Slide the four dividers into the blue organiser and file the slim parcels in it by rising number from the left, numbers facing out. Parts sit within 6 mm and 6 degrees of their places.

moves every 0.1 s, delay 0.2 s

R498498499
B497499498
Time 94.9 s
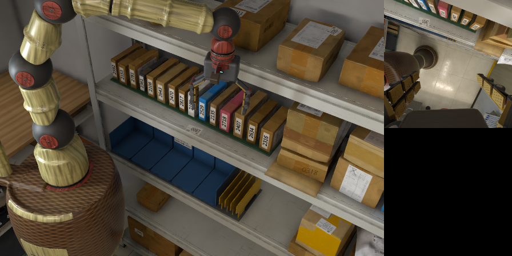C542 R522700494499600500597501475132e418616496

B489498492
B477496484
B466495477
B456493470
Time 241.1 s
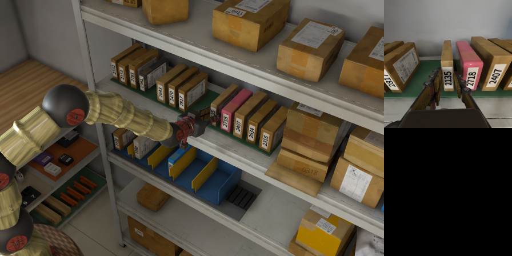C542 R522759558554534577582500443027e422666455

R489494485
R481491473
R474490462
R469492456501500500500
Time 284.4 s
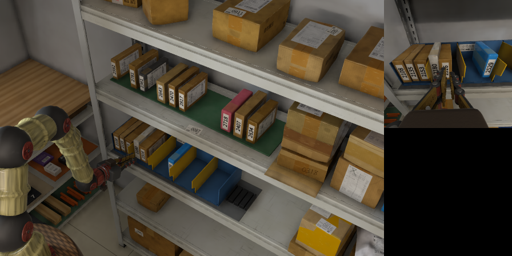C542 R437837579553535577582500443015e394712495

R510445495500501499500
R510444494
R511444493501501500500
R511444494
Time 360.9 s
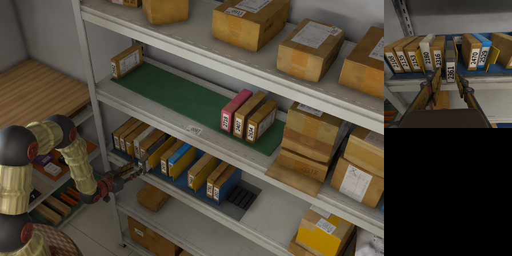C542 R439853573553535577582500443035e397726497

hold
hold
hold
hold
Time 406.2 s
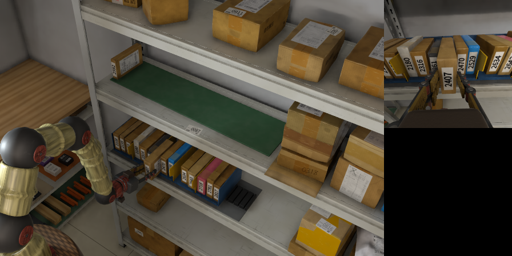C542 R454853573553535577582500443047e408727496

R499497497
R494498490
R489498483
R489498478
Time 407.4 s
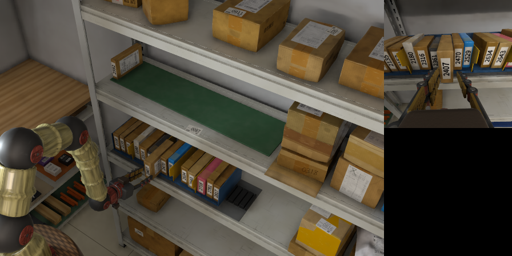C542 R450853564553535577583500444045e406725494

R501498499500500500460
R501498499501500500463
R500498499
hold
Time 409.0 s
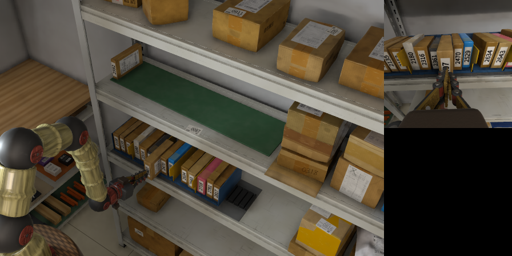C542 R450852564553535577583500444000e407725494

R513498517
R514499520499500500500
R516498521
R515498520
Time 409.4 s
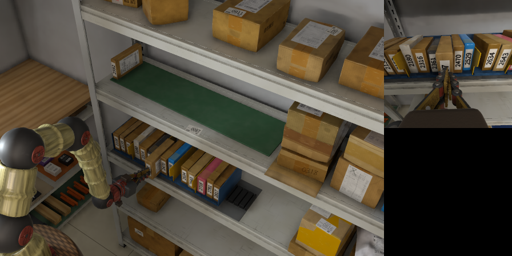C542 R454853570553535577583500444000e409726495

R512498515
R509497511
hold
R500497499
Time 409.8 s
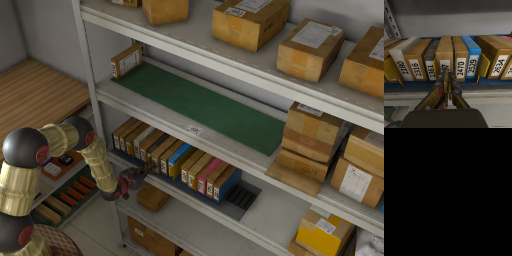C542 R460853578553535577582499443000e411728497

R493496489
R486491481500500500540
R478480478501499500540
R474468482501499500540
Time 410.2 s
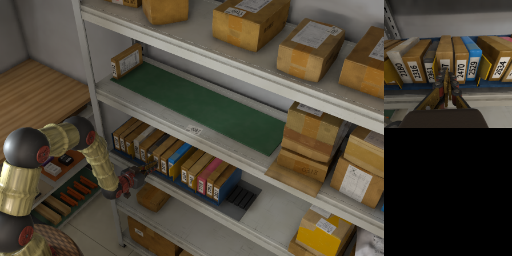C542 R457851575553536577583499444000e410725496

R474458495500498500540
R476451509500497500540
R478449516501496500540
R478449517501496500540
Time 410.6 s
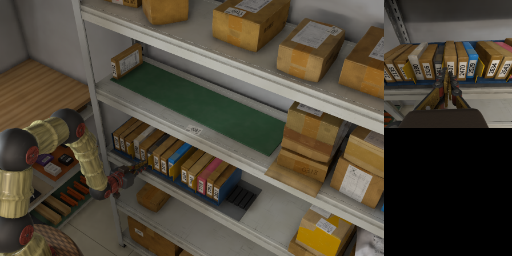C542 R447835573551535579584500446000e402710492

R478448517500496500540
R478446517500496500540
R478447516501496500540
R478448516501496500540
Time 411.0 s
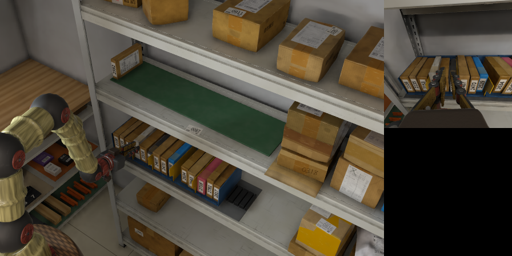C542 R437815580546535581587500451024e395693486

R478448516500496500534
R478448516500496500500
R478448515501496500500
R478448515501496500500
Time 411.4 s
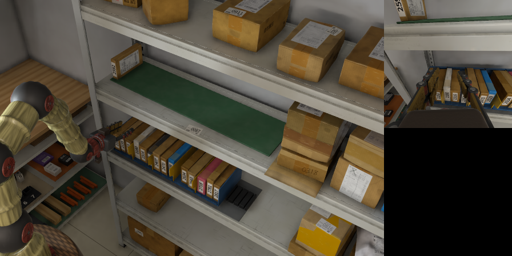C542 R429796586542535584589500455055e389678478

R478447516501496500500
R478448516500496500500
R478449515500496500500
R480450517500496500500
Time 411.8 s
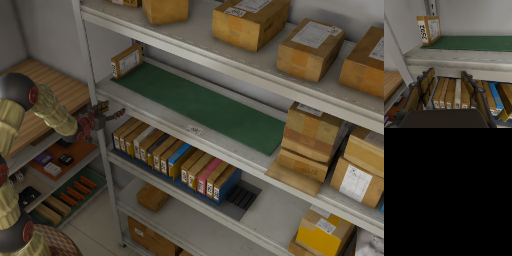C542 R419775593537534586592500460066e384666470

R487459526500497500500
R498470536501498500500
R508486545
R515496547
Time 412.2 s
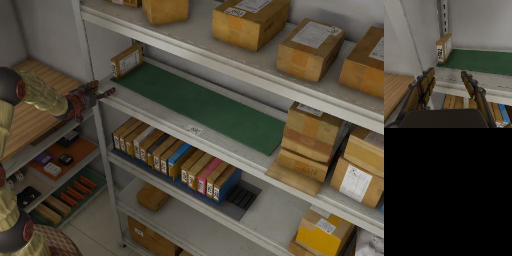C542 R413756606533534588594500465067e382661468

R515501538
R512500526
R506497510
R502496500
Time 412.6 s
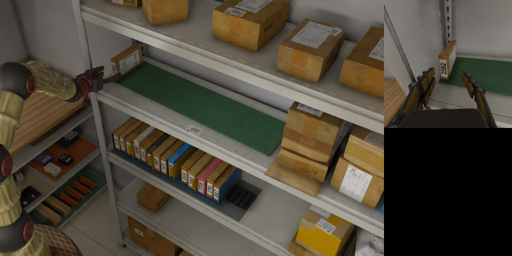C542 R418756622533535588594500465067e385666480

hold
hold
hold
hold
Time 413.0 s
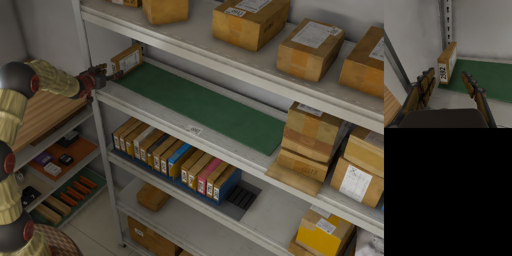C542 R419755624533534588594500465066e385667480

R501499499
hold
hold
R503500505
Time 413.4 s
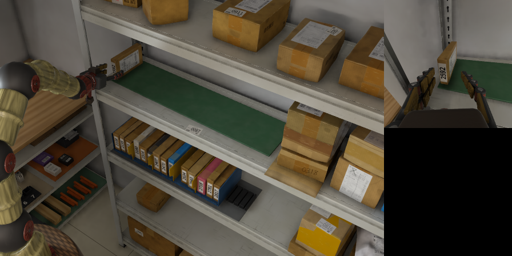C542 R419756624533534588594500465067e385667480

R505503513
R506505517
R506505516500499500500
R506503514
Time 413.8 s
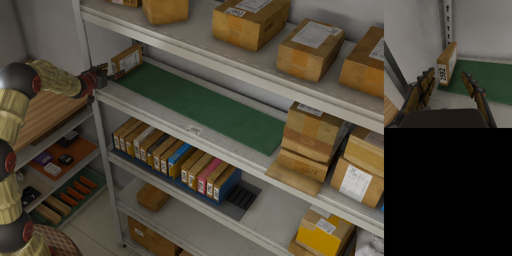C542 R420757628533534588594500465067e386670485

R506501511500500500500
R504500506
hold
hold
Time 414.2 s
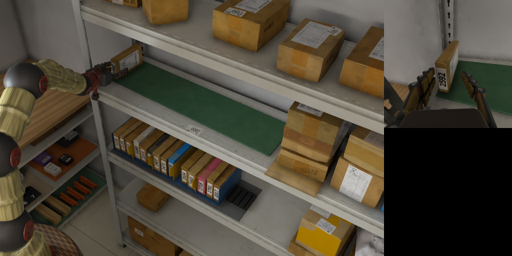C542 R423760635533534588594500465067e388673489

R500496497501500500460
R500497498500500500460
R501498498500500500460
hold
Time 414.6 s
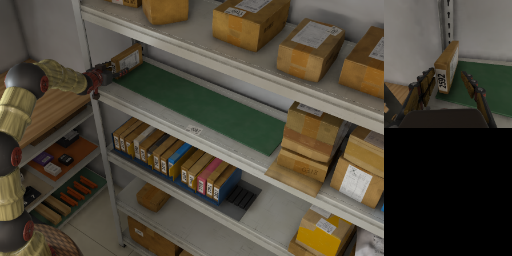C542 R423760635533534588594500465067e388673489

hold
R500497498500500500460
R500498498500500500460
R500498498500500500460
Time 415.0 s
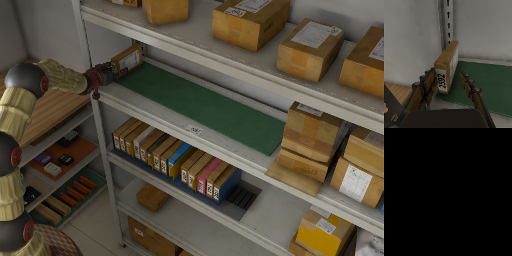C542 R423760635533534588594500465046e388673489

R501499498500500500463
hold
hold
hold
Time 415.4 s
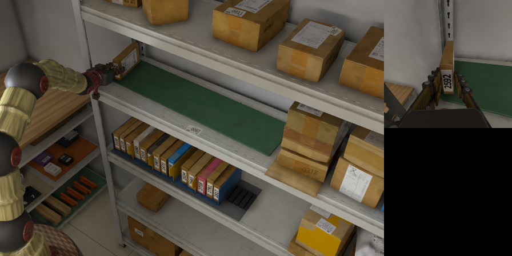C542 R423760635533534588594500465027e388673489

R499497497
R496495488
R492492475
R487490460
